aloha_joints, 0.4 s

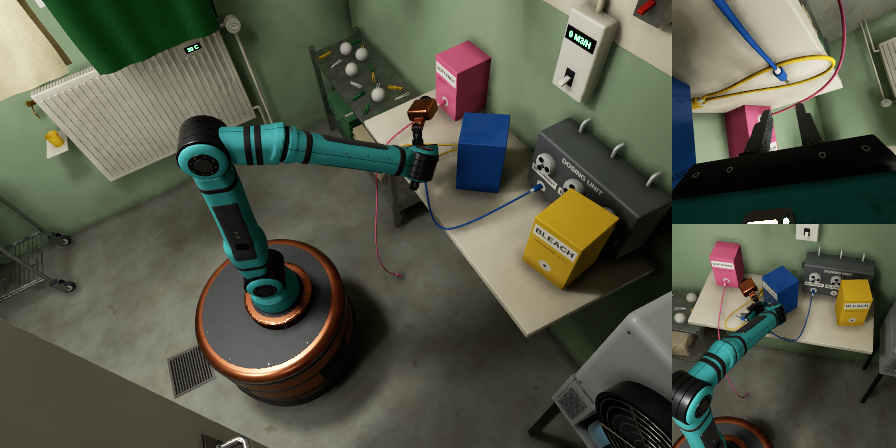R joints 1 0 118 61 66 -110, 652 167 879, 16 80 -58, -98 20 0, 33. Base. Camera 434 -787 1888, -6 59 -80, 97 -15 -19
[0.020, 0.007, 2.065, 1.073, 1.150, -1.912, 0.30, 0.000, 0.000, 0.000]

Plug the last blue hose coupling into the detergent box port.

[-0.005, 0.026, 2.063, 1.093, 1.174, -1.952, 0.30, 0.000, 0.000, 0.000]
